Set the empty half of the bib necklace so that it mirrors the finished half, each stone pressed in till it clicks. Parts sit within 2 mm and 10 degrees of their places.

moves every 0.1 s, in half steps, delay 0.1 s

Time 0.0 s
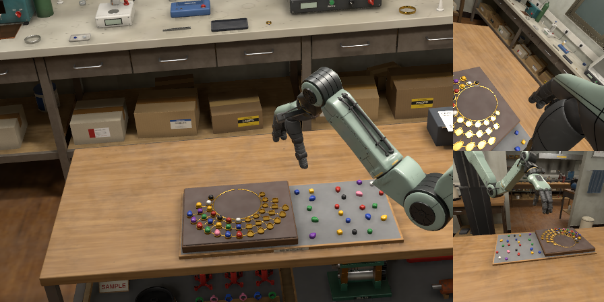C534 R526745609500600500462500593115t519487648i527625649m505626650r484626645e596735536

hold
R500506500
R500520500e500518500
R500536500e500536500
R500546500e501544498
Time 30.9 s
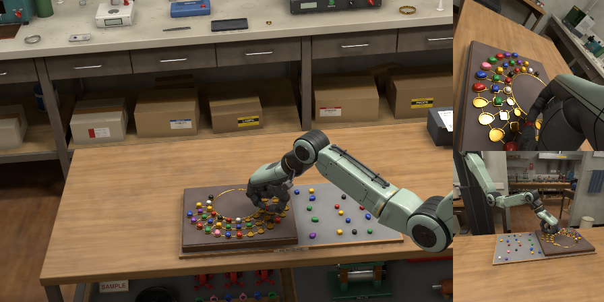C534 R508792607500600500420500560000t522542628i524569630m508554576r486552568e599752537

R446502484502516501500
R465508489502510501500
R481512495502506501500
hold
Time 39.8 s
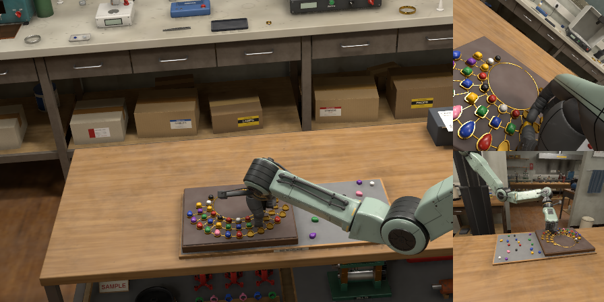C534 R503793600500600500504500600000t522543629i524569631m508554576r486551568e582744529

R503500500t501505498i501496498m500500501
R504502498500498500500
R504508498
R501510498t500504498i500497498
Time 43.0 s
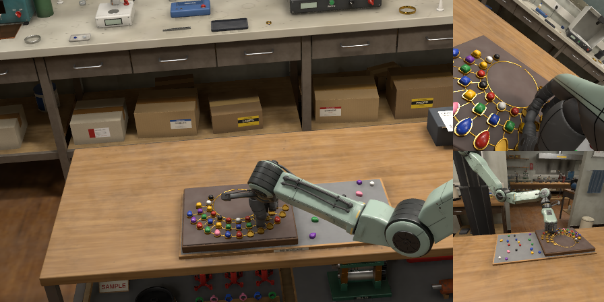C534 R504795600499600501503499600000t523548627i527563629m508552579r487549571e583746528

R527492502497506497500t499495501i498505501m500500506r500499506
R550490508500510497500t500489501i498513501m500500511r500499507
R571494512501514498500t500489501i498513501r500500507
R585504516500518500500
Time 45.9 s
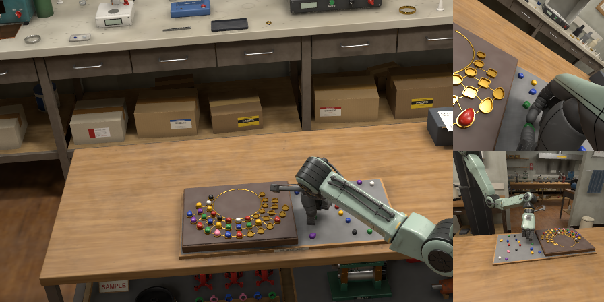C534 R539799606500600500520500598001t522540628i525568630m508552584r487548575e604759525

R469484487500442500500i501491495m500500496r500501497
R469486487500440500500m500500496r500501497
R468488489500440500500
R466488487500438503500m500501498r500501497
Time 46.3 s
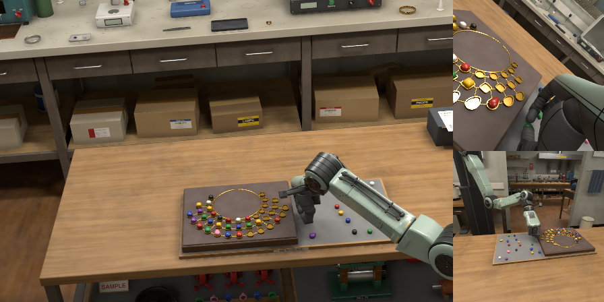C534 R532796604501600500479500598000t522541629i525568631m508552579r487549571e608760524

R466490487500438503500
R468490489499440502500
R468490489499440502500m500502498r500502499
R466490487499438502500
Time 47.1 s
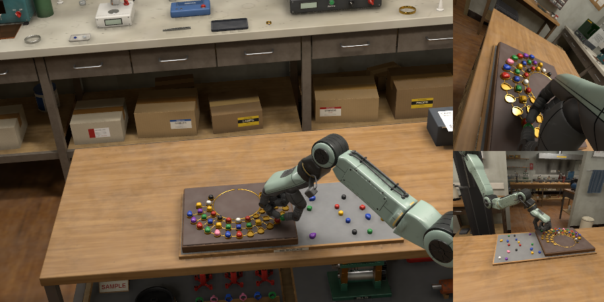C534 R518792598500600501409500541002t522541629i525568631m508554575r487552568e606757532

R472496490497450500500
R479500491497458500500
R482504493499466502500
R488510495500476500500
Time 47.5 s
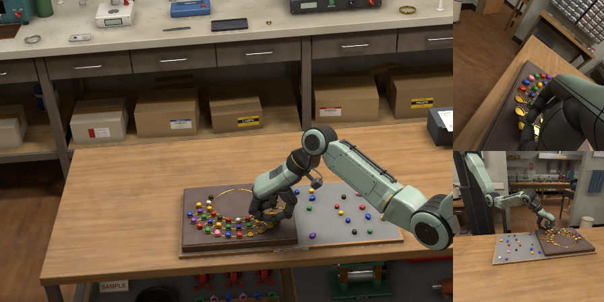C534 R512791596500600500400500503002t522541629i525568631m508554575r487552568e600751539

R493510496500486500500
R497508497
hold
hold
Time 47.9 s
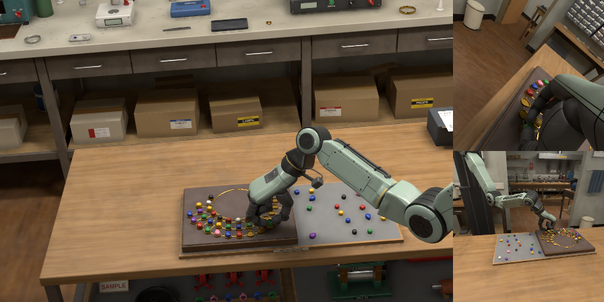C534 R510793595500600500400500491002t522541629i525568631m508554575r487552568e598749542

R502500501500496500500
R502504501500494500500
R500508500500496500500
R500510500t501507497i501493497
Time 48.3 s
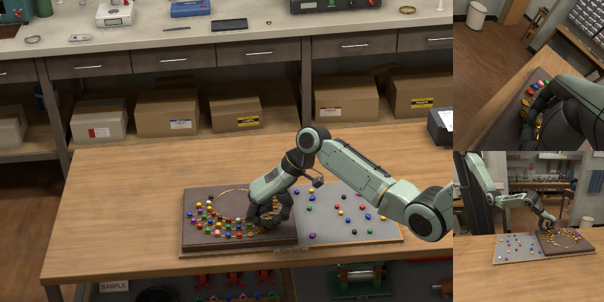C534 R510794595500600500401500488002t522541629i525568631m508554575r487552568e598749542

Rt500503499i500498499
Rt500499500i500501500
hold
Rt500498500i500501500
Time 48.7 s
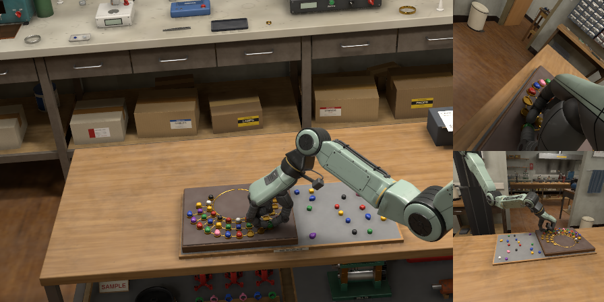C534 R510795595500600500401500488002t522541629i524569631m508554575r487552568e598749542

Rt500498500i500504500m500499503r500499503
Rt500499500m500499507r500497507
Rt500501500r500497508
Rm500500507r500498508
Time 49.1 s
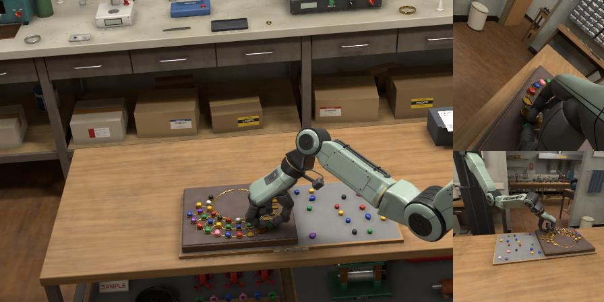C534 R510795595500600500401500488005t522539629i525572631m508553578r487550571e598749542

R500494500i499500500m500500507
R500488500t500503500i500498500m500499507r500500504
R500488503t500505500i500495500
R501494506i501495500
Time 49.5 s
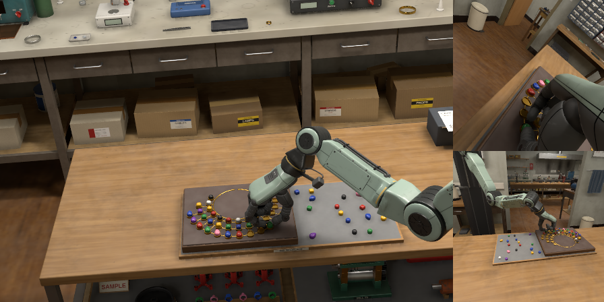C534 R510794595500600500401500488003t522540629i524573631m508553588r487548579e598748542

R499498507t500504500i501494500
R501502506t500503500i501495500
R500504503t500503500i500495500
R500506500t500504500
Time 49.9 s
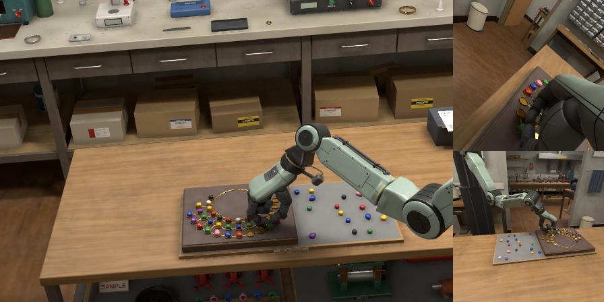C534 R510793597500600500401500488000t522546629i525566631m508552590r487549580e598748543

R501510498t500501500i500499500
R501514498t500502498i500497498m500500499r500500499
R503520500t501503498i501495498m500500497r500500497
R503524500t501507496i501492496m500499496r500500496
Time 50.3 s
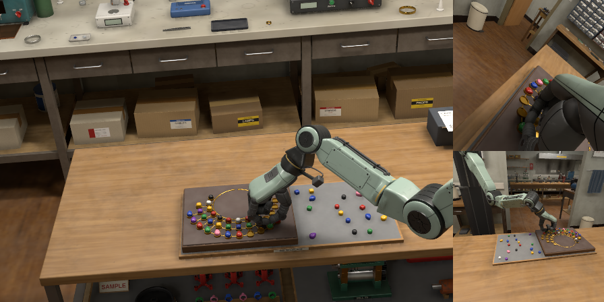C534 R510794597500600500401500488000t522547629i525564631m508552589r487549580e598748543

R504528498t501509496i501491496m500500496
R505530497m500500496r500500497
R505530497m500500496r500500497
Rm500500496r500500497
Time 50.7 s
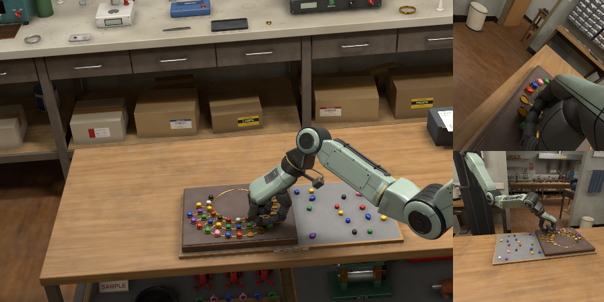C534 R510795597499600501401499488000t522548627i525562629m508552585r487549576e598748543

Rm500500496r500501497
Rm500500496r500501497
R507526498i501492498
R514506502t501504499i501497499m500500501r500499500
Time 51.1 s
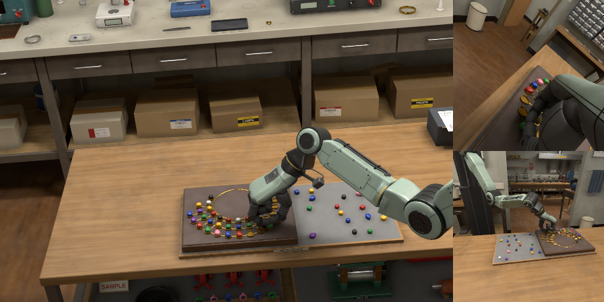C534 R510795597499600501401499488000t522548627i525562628m509552580r487549572e598748543

R527486505t500495501i499507501m500500503r500499506
R552482515t500489501i498513501m499500509r500498508
R573488525500502500500i498513501m499500509r500500507
R588502529500504500500m500500503r500500504
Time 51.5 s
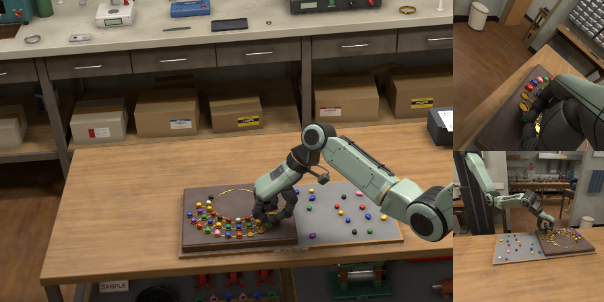C534 R515793598500600500401500488000t522544628i525568629m508552582r487548576e601750543

R594510531m500500503
R595514532498502499500m500501502
R595514532498502499500
R589516530498504499500
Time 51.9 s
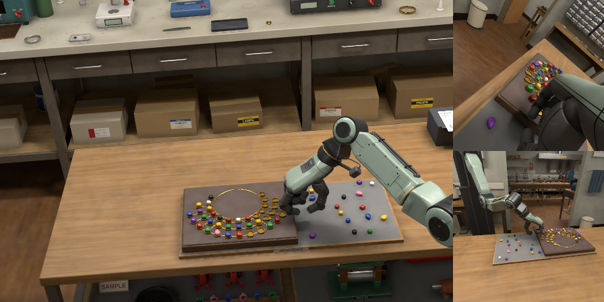C534 R536794605500600500400500490007t522537628i523576630m508552588r487548580e612754542

R582516527
R566516521
R548516517
R532518511501502498500
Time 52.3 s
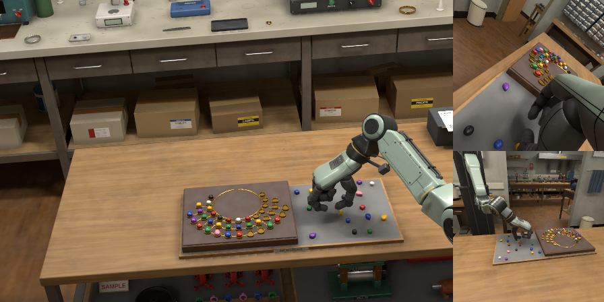C534 R554797611499600500400499492008t522537628i523576630m508553589r487548580e620757542

R518518507
R506510502
R502502501
hold
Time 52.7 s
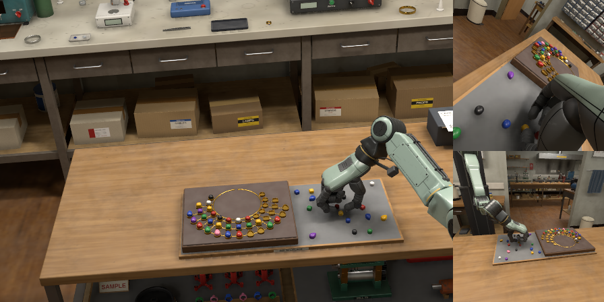C534 R558800612500600500400500493008t522537628i523576630m508553589r487548580e622757542

hold
R500512500
R500522500t500501500i500498500
R500518500t500505500i500495500
R500510500
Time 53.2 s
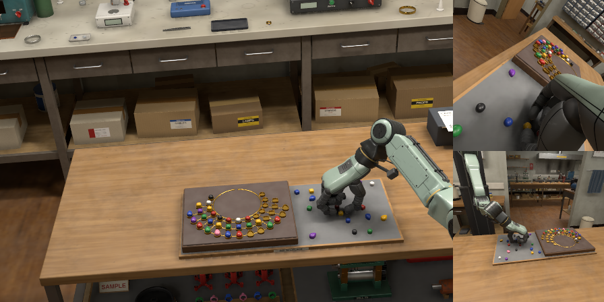C534 R558803612500600500400500493008t522537628i524576630m508553589r487548580e622758542

Rt500503500i500495500
Rt500502500i500495500
hold
Rt500498500i500500501
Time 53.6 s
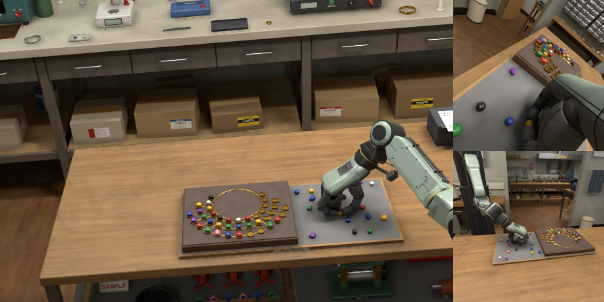C534 R558804612500600500400500493001t522542629i524571630m508553589r487548580e622758542

Rt500501499i500498499m500500499r500500499
R500502500t501505497i501495497m500500496r500500497
R494494501500504500500t501508496i501492496r500500496
R483482502500510500500m500500496
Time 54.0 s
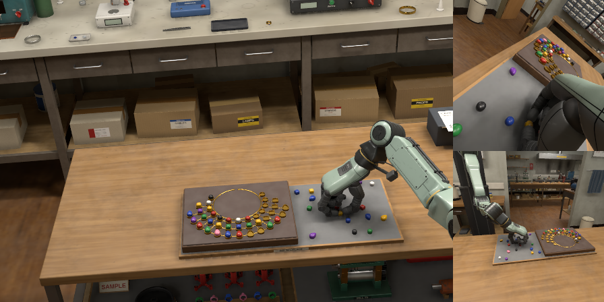C534 R558804612500600500400500494000t522542628i524570629m508553587r487548578e622758542

R459476502500522500500t501507497i501492497m500500496r500500496
R435474506500536500500m500500496
R416474511500548500500t501508497m500500496r500500497
R403476510500554500500m500500496r500501497
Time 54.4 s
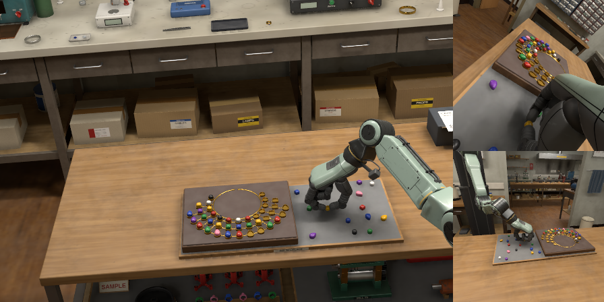C534 R548799614500600500401500515000t522543628i524569630m508553582r487548573e619757540

R399476512502556501500
R400478511502556501500m500500497r500501497
R406482510502554501500t501509497i502491496m500501497r500501497
R411486510503550500500
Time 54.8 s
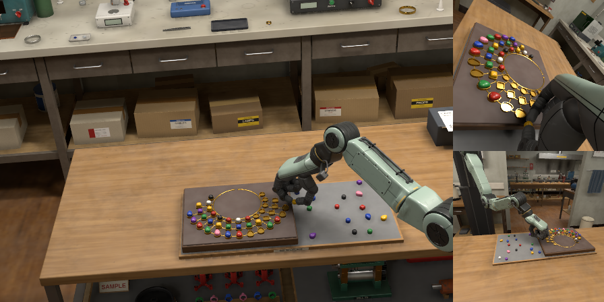C534 R526794616500600499416501554000t522543628i524569630m508553578r487549570e608755540

R424492507503542500500
R438498506502534501500m500500499r500502499
R461506504502524501500
R480512502502514501500
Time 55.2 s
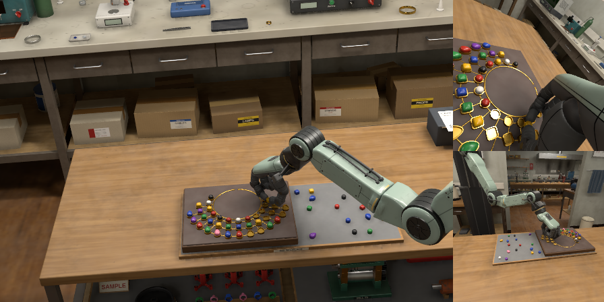C534 R510793618500600499435501576000t522543628i525569631m508554576r487551568e596749540

R493512502
hold
hold
hold
R500502500
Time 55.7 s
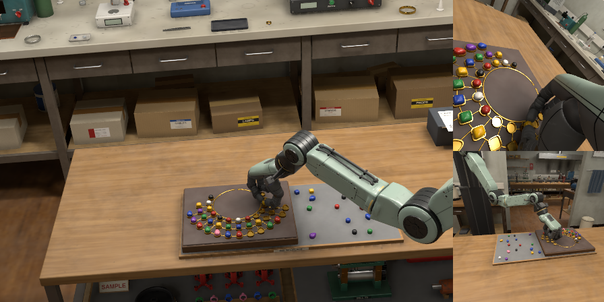C534 R509794618500600500438500579000t522543628i525569631m508554576r487552568e594748540

R502504501
R502506501
R500506500t501506497i501493496
Rt500502499i500498499
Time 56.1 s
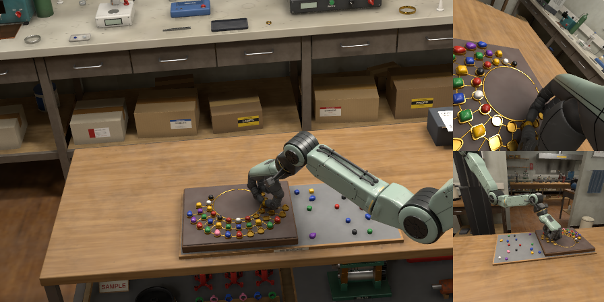C534 R509795618500600500438500579000t522543628i525569631m508554576r487552568e594748540

R501500498t500499500i500501500
hold
Rt500499500i500501500
Rt500499500i500501500
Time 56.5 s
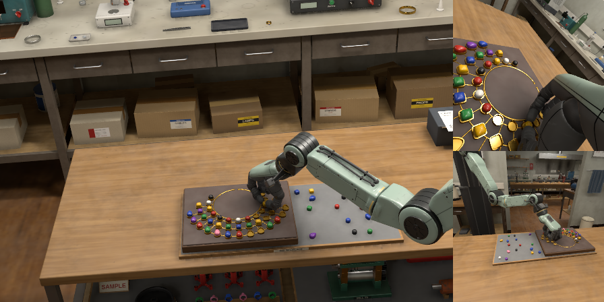C534 R509796618500600500438500579001t522542629i525570631m508554576r487552568e595748540

Rt500497500i500503500
Rt500496500i500504500
Rt500498500i499503500m500499506r500498505
Rm500499507r500497508
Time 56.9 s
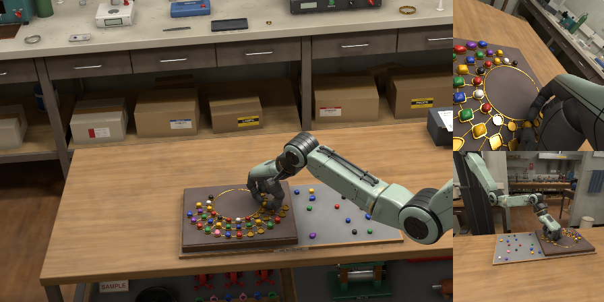C534 R509796618500600500438500579006t522539629i525574631m508554576r487552568e595748540

R500498500t500501500i499499499m500499513r500497511
R500490500t501502500i500498499m500500508r500499507
R500482500m500500506r500500504
R500484500t500504500i500495500
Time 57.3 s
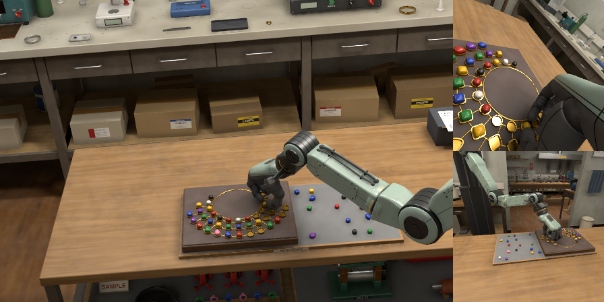C534 R509794618500600500438500579004t522540629i524573630m508552588r487548579e595748540

R500492500t500504500r500500501
R499498502i501495500
R499502502t500503500i501495500
R500504500t500503500i501495500
